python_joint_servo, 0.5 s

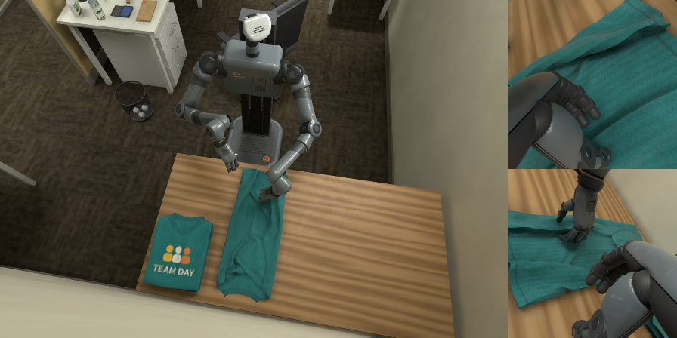R joints 34 31 -33 123 41 -89 21, 524 -32 167, -1 0 -100, 76 65 -1, 47, tips 17 15 123, 26 78 124, 6 78 124, -15 79 121. L joints 46 36 -34 75 69 -86 -52, 630 199 34, -3 29 -96, -12 95 29, 37, tips 17 -20 123, 26 -73 125, 6 -74 125, -15 -73 121. Torso joints 581. Base. Camera 1164 199 1557, -41 -7 -91, -17 99 0
right.servo_j([0.595, 0.548, -0.579, 2.147, 0.714, -1.546, 0.372])
right.gripper.move(0.047)
right.move_thumb(0.017, 0.015, 0.123)
right.move_index(0.026, 0.078, 0.124)
right.move_middle(0.006, 0.078, 0.124)
right.move_ring(-0.015, 0.079, 0.121)
left.servo_j([0.804, 0.620, -0.594, 1.312, 1.201, -1.505, -0.909])
left.gripper.move(0.037)
left.move_thumb(0.017, -0.020, 0.123)
left.move_index(0.026, -0.073, 0.125)
left.move_middle(0.006, -0.074, 0.125)
left.move_ring(-0.015, -0.073, 0.121)
torso.move(0.581)
base.move(0.000, 0.000, 0.000)

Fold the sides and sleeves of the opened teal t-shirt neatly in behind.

left.servo_j([0.769, 0.636, -0.589, 1.360, 1.198, -1.504, -0.895])
left.move_index(0.026, -0.074, 0.124)
left.move_middle(0.006, -0.073, 0.124)
